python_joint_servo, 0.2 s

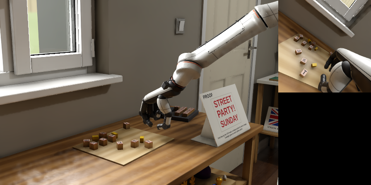R joints -6 10 117 -47 28 50, 642 25 807, 0 -1 -100, 95 -32 0, 12, tips 25 43 155, 25 90 157, 9 62 105, -14 57 94, -30 55 85. Torso joints 349. Base. Camera 179 1162 1218, 42 -88 -21, -90 -43 1
arm.servo_j([-0.108, 0.166, 2.045, -0.815, 0.481, 0.879])
arm.gripper.move(0.012)
arm.move_thumb(0.025, 0.043, 0.155)
arm.move_index(0.025, 0.090, 0.157)
arm.move_middle(0.009, 0.062, 0.105)
arm.move_ring(-0.014, 0.057, 0.094)
arm.move_little(-0.030, 0.055, 0.085)
torso.move(0.349)
base.move(0.000, 0.000, 0.000)

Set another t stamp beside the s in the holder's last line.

arm.servo_j([-0.223, 0.184, 2.033, -0.915, 0.569, 1.041])
arm.move_ring(-0.014, 0.057, 0.093)
arm.move_little(-0.030, 0.055, 0.084)
